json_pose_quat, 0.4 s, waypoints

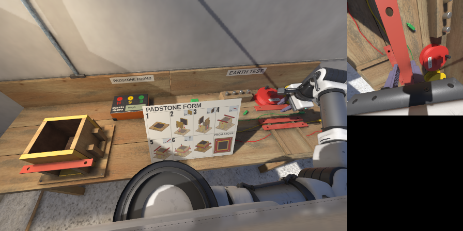R 591 -598 173, 26 -16 -95, 96 -5 27, 30. Base. Camera 244 -9 647, 60 -7 -80, -11 -99 0
{"arm": {"position": [0.591, -0.598, 0.173], "rotation": [0.148, 0.722, 0.675, 0.042], "gripper": 0.030}, "base": [0.000, 0.000, 0.000]}

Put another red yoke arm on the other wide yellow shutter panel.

{"arm": {"position": [0.604, -0.466, 0.272], "rotation": [0.152, 0.851, 0.502, 0.012], "gripper": 0.001}}
